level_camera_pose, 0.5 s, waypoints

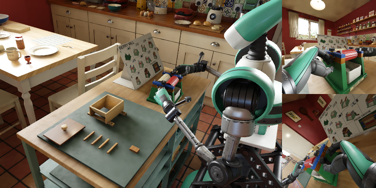R 284 623 1285, -46 12 -88, -89 1 46, 36, tips 15 21 125, 24 72 126, 6 72 125, -10 40 66, -22 39 59. L 173 646 1059, 19 49 85, 61 61 -50, 10, tips 15 -34 124, 24 -59 125, 7 -59 126, -10 -40 66, -22 -39 60. Base. Camera 738, 3 52 85, 100 -5 0
R571656571454512412411501546036t500500500i500500500m500500500r500500500l500500500 L543662515519549585561561450010t500500500i500500500m500500500r500500500l500500500 B500500500

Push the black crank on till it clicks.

R571656571454512412411501546017t500510500i499487499m500491500 Li500500499
